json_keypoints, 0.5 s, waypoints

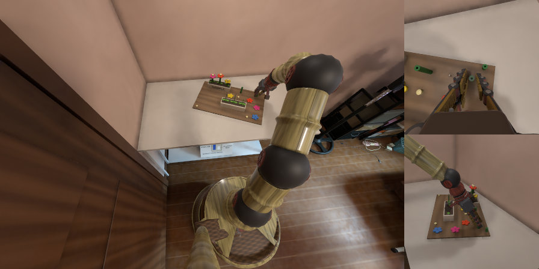R 708 -360 42, 47 -13 -87, -27 -96 0, 21. Camera 44 175 730, 50 -9 -86, -18 -98 0
{"arm": {"points": [651.8, -344.1, 146.3, 714.1, -340.4, 41.8, 702.9, -379.7, 41.7]}}

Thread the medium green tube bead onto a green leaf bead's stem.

{"arm": {"points": [651.6, -344.6, 142.3, 711.2, -350.4, 37.8, 705.8, -369.7, 37.7]}}
